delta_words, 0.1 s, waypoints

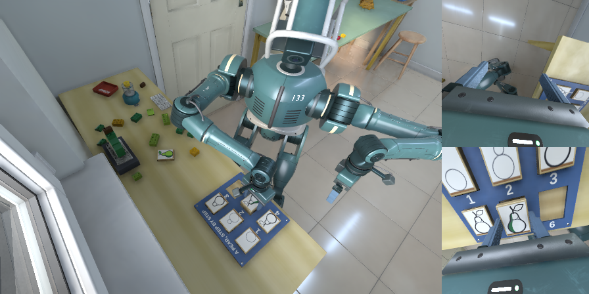R 154 750 356, 0 100 0, -64 0 77, 54. L 440 659 360, 5 100 -7, -77 0 -64, 110. Base. Camera 798, 4 78 63, 100 -5 0

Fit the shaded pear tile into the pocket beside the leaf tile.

R right 1 down 20 near 1 cw 1 close 8 L right 0 tipaway 0 B500500500
